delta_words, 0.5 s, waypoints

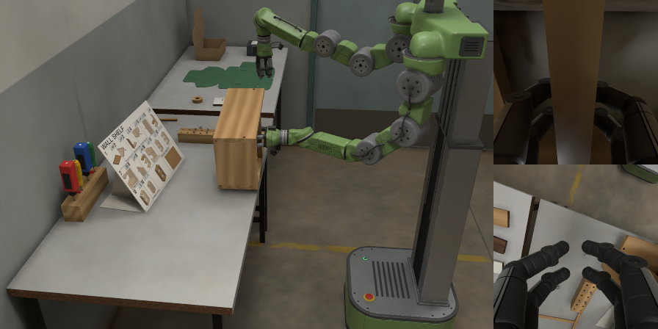R 62 807 2220, 0 100 0, 23 0 -97, 14, tips 19 -15 146, 18 15 147, -18 15 147, -18 -15 146. L -35 937 1853, -99 2 12, -12 7 -99, 9, tips 19 11 145, 18 -13 146, -18 -13 146, -18 12 146. Base. Camera 1087, -1 50 87, 100 2 0

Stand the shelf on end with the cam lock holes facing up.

R right 2 up 1 tipaway 0 open 1t500500501i500501500m500500500r500500500 L up 66 away 1 tipaway 18 tipright 1 close 9t499464475i500549460m500549459r500452459 B500500500
